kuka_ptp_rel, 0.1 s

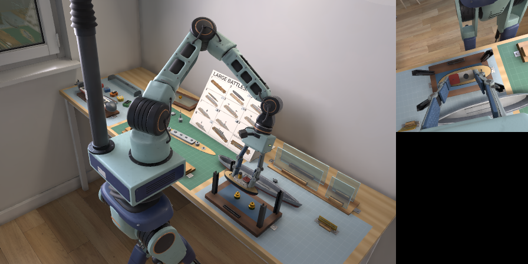R joints -21 57 -68 119 43 61 108, 285 -217 130, -37 -1 -93, -1 100 -1, 65. Torso joints 408. Base. Camera -505 -762 936, 59 59 -55, 73 -68 4

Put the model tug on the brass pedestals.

PTP_REL {A1 -0.12, A2 -0.03, A3 -0.05, A4 0.07, A5 0.00, A6 -0.02, A7 0.05}
GRIP(61.0)
SET_base({forward 0.0, left -6.7, turn_left -0.05})
